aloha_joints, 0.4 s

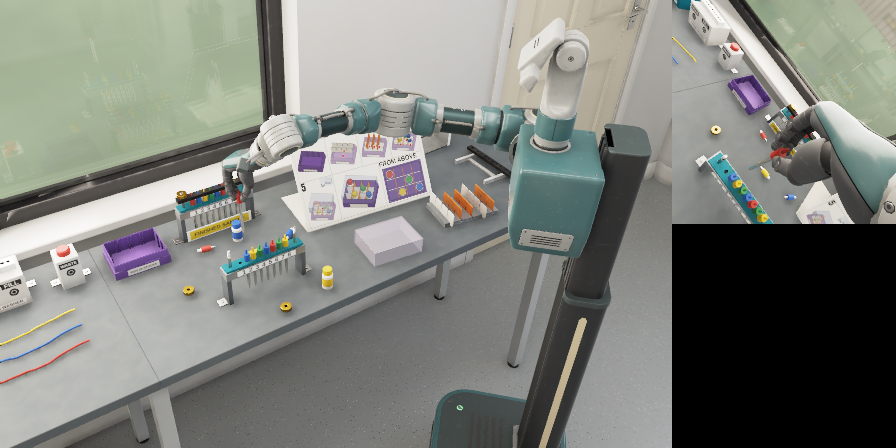R joints 95 -3 -82 53 48 -89 73, 710 95 298, 8 -4 -100, 94 -34 9, 5, tips 14 36 124, 24 55 126, 7 56 126, -10 43 56, -22 42 51. Torso joints 700. Base. Camera 221 1261 1163, 18 -78 -61, -97 -23 1
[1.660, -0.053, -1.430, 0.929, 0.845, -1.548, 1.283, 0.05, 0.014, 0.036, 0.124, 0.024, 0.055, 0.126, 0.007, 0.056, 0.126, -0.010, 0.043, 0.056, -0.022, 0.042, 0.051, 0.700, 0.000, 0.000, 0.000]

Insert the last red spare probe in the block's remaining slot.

[1.635, -0.121, -1.485, 0.840, 0.845, -1.481, 1.311, 0.00, 0.015, 0.050, 0.120, 0.022, 0.048, 0.123, 0.006, 0.049, 0.122, -0.010, 0.042, 0.056, -0.022, 0.042, 0.051, 0.702, 0.000, 0.000, -0.001]
